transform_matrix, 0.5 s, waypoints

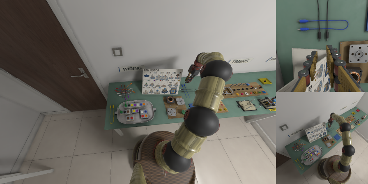R 674 -352 191, 0 0 -100, -100 -6 0, 20. Base. Camera 51 184 932, 55 -1 -83, -3 -100 0
matrix: 0.059 -0.998 0.002 0.674 -0.998 -0.059 0.000 -0.352 0.001 -0.002 -1.000 0.191; gripper: 0.020
base: 0.000 0.000 0.000

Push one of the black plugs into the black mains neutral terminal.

matrix: 0.062 -0.998 0.009 0.658 -0.998 -0.062 -0.003 -0.378 0.004 -0.009 -1.000 0.078
